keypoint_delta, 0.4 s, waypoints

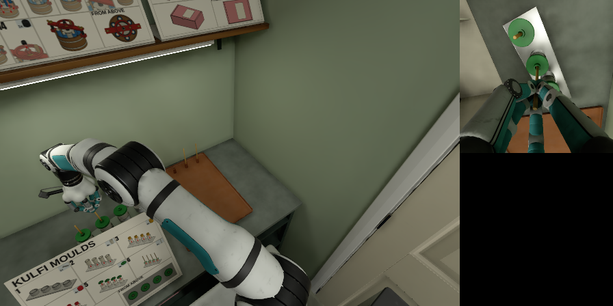R -520 719 461, -2 100 -5, 53 5 85, 2, tips 0 -8 147, 7 -2 150, 4 8 148, -6 8 148, -8 -2 151. Base. Camera 912, 0 69 73, 100 0 0

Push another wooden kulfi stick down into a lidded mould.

R500550500503501504498500496t499505498i490502495m494492494r505494496l514505493 B500500500
